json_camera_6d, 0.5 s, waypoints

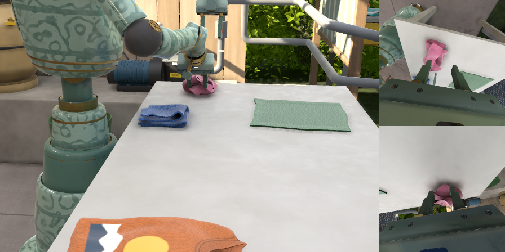R 27 -137 1655, 7 59 81, -99 -2 10, 38. L 78 -330 1826, -4 100 -1, 99 4 -11, 49. Base. Camera 1269, 0 -94 -33
{"right": {"position": [0.027, -0.137, 1.655], "rotation": [-0.079, 0.810, -0.582, -0.994, -0.023, 0.103], "gripper": 0.038}, "left": {"position": [0.078, -0.330, 1.826], "rotation": [0.108, 0.017, 0.994, 0.993, 0.037, -0.108], "gripper": 0.049}, "base": [0.000, 0.000, 0.000]}

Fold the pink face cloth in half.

{"right": {"position": [0.030, -0.115, 1.704], "rotation": [-0.059, 0.919, -0.390, -0.994, -0.018, 0.108], "gripper": 0.041}, "left": {"position": [0.077, -0.330, 1.826], "rotation": [0.107, 0.016, 0.994, 0.993, 0.038, -0.108], "gripper": 0.049}, "base": [0.000, 0.000, 0.000]}
